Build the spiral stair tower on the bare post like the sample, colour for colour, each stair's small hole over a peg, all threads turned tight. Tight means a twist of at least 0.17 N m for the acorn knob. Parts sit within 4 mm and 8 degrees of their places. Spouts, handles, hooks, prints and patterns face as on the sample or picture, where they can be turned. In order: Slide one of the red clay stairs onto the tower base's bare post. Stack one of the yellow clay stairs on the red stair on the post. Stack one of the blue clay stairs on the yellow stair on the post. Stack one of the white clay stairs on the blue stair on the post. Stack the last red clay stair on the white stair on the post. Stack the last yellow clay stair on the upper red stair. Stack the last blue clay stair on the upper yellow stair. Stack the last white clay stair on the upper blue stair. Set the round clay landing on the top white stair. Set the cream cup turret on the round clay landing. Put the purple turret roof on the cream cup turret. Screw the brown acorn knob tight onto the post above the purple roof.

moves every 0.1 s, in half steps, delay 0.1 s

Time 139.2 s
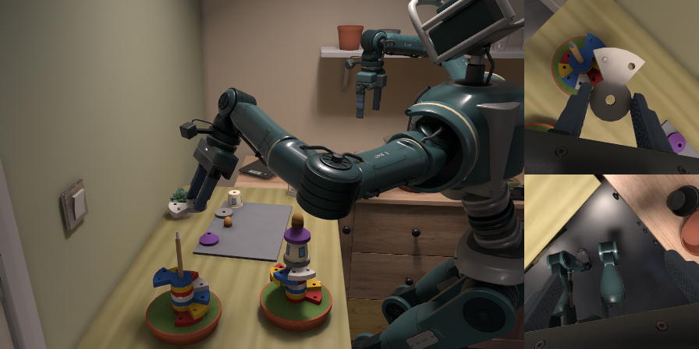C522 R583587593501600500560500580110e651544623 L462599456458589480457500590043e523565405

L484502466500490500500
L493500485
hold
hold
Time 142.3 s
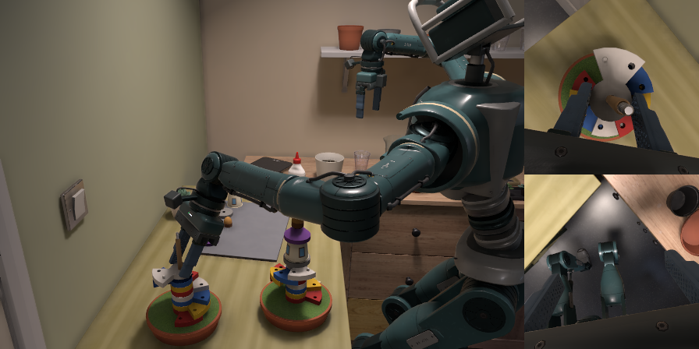C522 R583587593501600500560500580110e651544623 L456626439460588476449500586043e530571399

L500510500
hold
L500506500500500500516
hold
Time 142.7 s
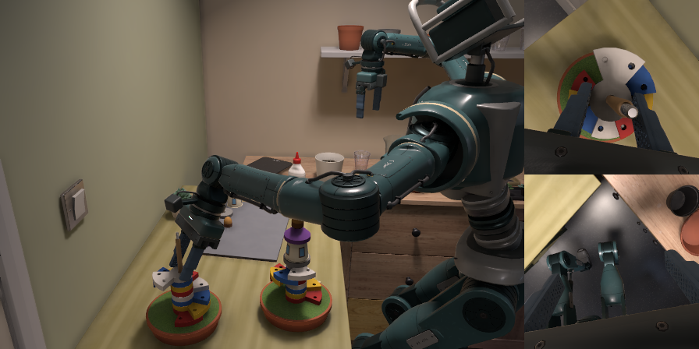C522 R583587593501600500560500580110e651544623 L456627439459588476449500586043e530571399

hold
hold
hold
hold
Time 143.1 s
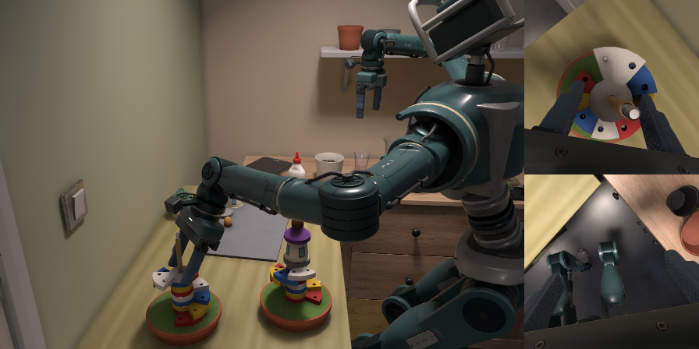C522 R583587593501600500560500580110e651544623 L456628439460588476449500586059e530571399

L501486502
L505470509
L515454527500506500500
L526448549498512501500
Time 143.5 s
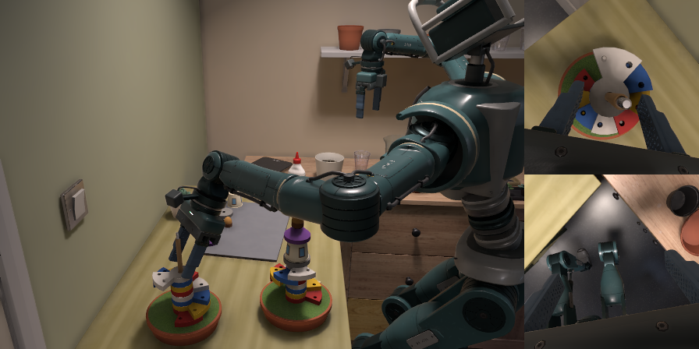C522 R583587593501600500560500580110e651544623 L457624441459588476449500586059e530571399

L538458573498520501500
L543476592498526501511
L541494601498528501500
L538506604500530503500
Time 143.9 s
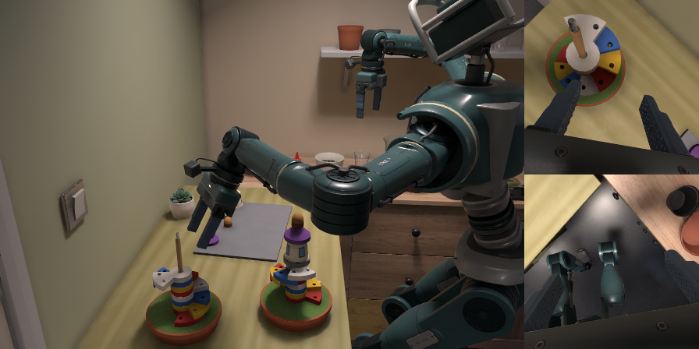C522 R583587593501600500560500580110e651544623 L465616457455587482463500593069e527570401

L535514607500530503500
L530520608500530503500e457482552
L526526609500530503500
L521526605500528503500
